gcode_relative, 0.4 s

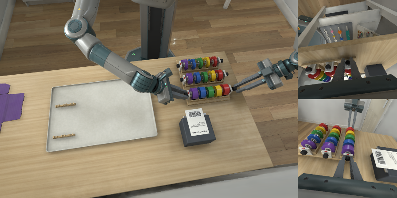R 535 303 45, -33 69 -64, 90 43 0, 18. L 420 546 42, 29 -61 -74, 90 43 0, 19. Base. Camera 948 241 786, -42 -11 -90, -29 96 2

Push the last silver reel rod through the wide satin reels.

T1 G91 G1 X0.0 Y0.0 Z0.0 A0.0 B0.0 C0.0 S0.3
T2 G91 G1 X3.6 Y-8.5 Z0.7 A0.0 B0.0 C0.0 S0.0
